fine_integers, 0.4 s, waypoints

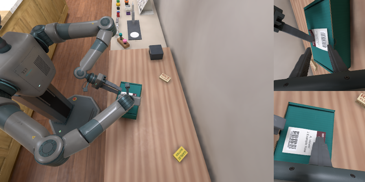R 706 0 97, 4 57 -82, 100 -2 3, 0. L 599 19 124, 83 -2 -55, -55 1 -83, 46. Base. Camera 791 -406 878, -7 51 -86, 99 15 0
70639,24,9689,-18915,-18794,-6310,0,59918,1866,12443,-16124,16466,-8863,4617,0,0,0

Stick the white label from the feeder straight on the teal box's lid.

69667,376,10347,-18900,-18714,-6217,1500,58866,9864,15905,-17235,17529,-7686,7649,2,0,1
